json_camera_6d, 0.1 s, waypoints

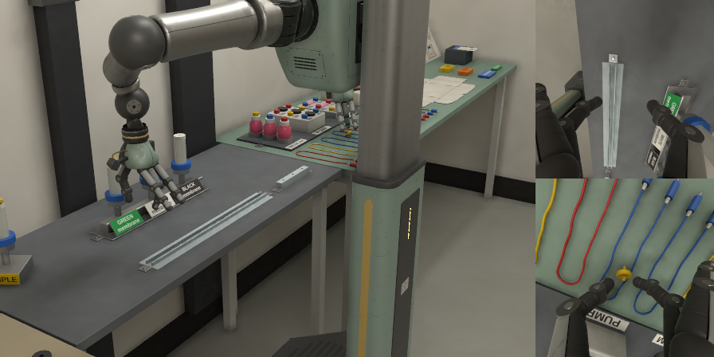R 286 -200 2490, 19 92 33, -5 35 -94, 26, tips 0 -24 144, 23 100 131, 0 19 145, -23 100 132. L -296 50 1629, 3 93 36, -84 -17 52, 65, tips 0 42 145, 23 -103 129, 0 -41 147, -23 -103 129. Base. Camera 806, -1 -93 -38
{"right": {"position": [0.286, -0.200, 2.490], "rotation": [0.980, -0.166, -0.113, -0.049, 0.346, -0.937], "gripper": 0.026, "thumb": [0.000, -0.024, 0.144], "index": [0.023, 0.100, 0.131], "middle": [0.000, 0.019, 0.145], "ring": [-0.023, 0.100, 0.132]}, "left": {"position": [-0.296, 0.050, 1.629], "rotation": [-0.542, 0.313, -0.780, -0.840, -0.172, 0.515], "gripper": 0.065, "thumb": [0.000, 0.042, 0.145], "index": [0.023, -0.103, 0.129], "middle": [0.000, -0.041, 0.147], "ring": [-0.023, -0.103, 0.129]}, "base": [0.000, 0.000, 0.000]}

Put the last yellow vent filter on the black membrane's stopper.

{"right": {"position": [0.286, -0.191, 2.494], "rotation": [0.950, -0.219, -0.224, -0.139, 0.347, -0.927], "gripper": 0.038, "thumb": [0.000, -0.029, 0.145], "index": [0.023, 0.103, 0.128], "middle": [0.000, 0.027, 0.147], "ring": [-0.023, 0.102, 0.129]}, "left": {"position": [-0.295, 0.049, 1.629], "rotation": [-0.542, 0.313, -0.780, -0.840, -0.172, 0.515], "gripper": 0.066, "thumb": [0.000, 0.043, 0.144], "index": [0.023, -0.103, 0.129], "middle": [0.000, -0.041, 0.146], "ring": [-0.023, -0.103, 0.129]}, "base": [0.000, 0.000, 0.000]}
